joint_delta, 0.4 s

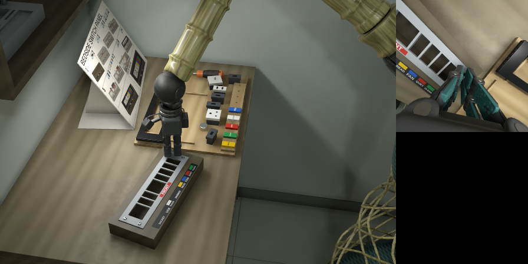R joints 135 37 12 104 -53 -44 -139, 721 -402 847, 0 0 -100, -26 -97 0, 8. Torso joints 584. Base. Camera 1052 649 1868, -28 -70 -65, -93 36 0

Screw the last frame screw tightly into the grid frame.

R506449454497579542739492 B500500500
